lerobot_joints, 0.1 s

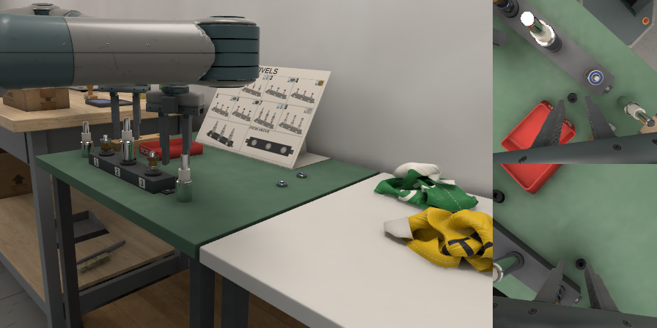R joints 93 32 -92 108 92 -89 -140, 567 -120 49, 0 0 -100, 59 -81 0, 40. L joints 101 29 -99 111 98 -83 132, 547 95 76, 0 0 -100, -78 62 0, 40. Torso joints 585. Base. Camera 47 -940 323, 65 71 -28, 74 -67 4
{"right_j1.pos": 92.5, "right_j2.pos": 32.0, "right_j3.pos": -91.7, "right_j4.pos": 108.4, "right_j5.pos": 91.6, "right_j6.pos": -89.0, "right_j7.pos": -139.6, "right_grip.pos": 32, "left_j1.pos": 101.4, "left_j2.pos": 29.3, "left_j3.pos": -99.1, "left_j4.pos": 110.9, "left_j5.pos": 97.7, "left_j6.pos": -83.0, "left_j7.pos": 131.8, "left_grip.pos": 31, "t1.pos": 585.1, "forward.pos": 0.0, "left.pos": 0.0, "turn_left.pos": 0.0}

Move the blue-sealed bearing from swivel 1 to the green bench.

{"right_j1.pos": 94.4, "right_j2.pos": 30.2, "right_j3.pos": -90.3, "right_j4.pos": 110.1, "right_j5.pos": 94.0, "right_j6.pos": -90.5, "right_j7.pos": -139.7, "right_grip.pos": 32, "left_j1.pos": 106.4, "left_j2.pos": 29.7, "left_j3.pos": -96.7, "left_j4.pos": 115.7, "left_j5.pos": 103.2, "left_j6.pos": -85.0, "left_j7.pos": 139.4, "left_grip.pos": 31, "t1.pos": 584.5, "forward.pos": 0.0, "left.pos": -0.1, "turn_left.pos": 0.0}
